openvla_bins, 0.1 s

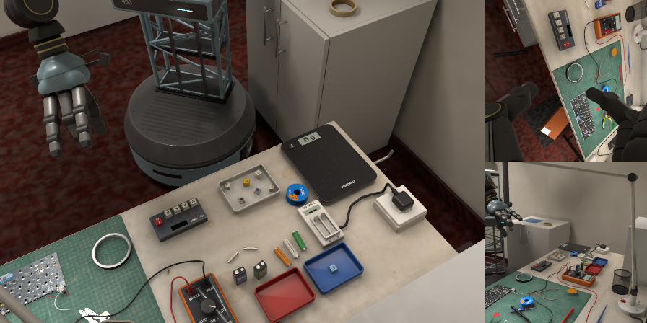R -328 -61 939, 30 89 36, 6 36 -93, 78, tips 0 -59 176, 30 125 157, 0 42 173, -30 125 157. Camera 1657, -3 -62 -78

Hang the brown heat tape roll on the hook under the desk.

131 135 127 125 145 140 102 128 130 128 128 128 128 128 125 126 128 128 128
